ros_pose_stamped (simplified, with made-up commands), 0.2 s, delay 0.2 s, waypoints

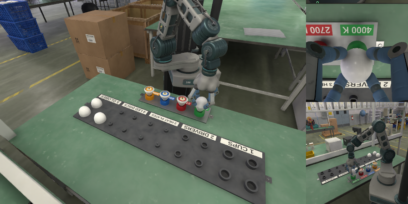R 385 -3 83, 0 0 -100, 97 22 0, 52, tips 0 -36 157, 35 0 157, 0 35 157, -36 0 157. Base. Camera 926 -264 575, -75 3 -66, 7 100 -3
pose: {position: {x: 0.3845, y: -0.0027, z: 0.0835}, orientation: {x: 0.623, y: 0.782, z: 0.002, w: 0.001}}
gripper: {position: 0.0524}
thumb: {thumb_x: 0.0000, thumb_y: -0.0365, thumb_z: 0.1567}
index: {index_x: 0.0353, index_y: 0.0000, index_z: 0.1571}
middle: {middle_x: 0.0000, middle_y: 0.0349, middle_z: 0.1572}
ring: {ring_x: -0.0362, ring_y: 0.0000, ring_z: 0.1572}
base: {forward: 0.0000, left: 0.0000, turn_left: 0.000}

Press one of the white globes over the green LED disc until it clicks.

pose: {position: {x: 0.3845, y: -0.0027, z: 0.0764}, orientation: {x: 0.623, y: 0.782, z: 0.001, w: 0.001}}
gripper: {position: 0.0377}
thumb: {thumb_x: 0.0000, thumb_y: -0.0228, thumb_z: 0.1522}
index: {index_x: 0.0131, index_y: 0.0000, index_z: 0.1485}
middle: {middle_x: 0.0000, middle_y: 0.0119, middle_z: 0.1482}
ring: {ring_x: -0.0139, ring_y: 0.0000, ring_z: 0.1486}
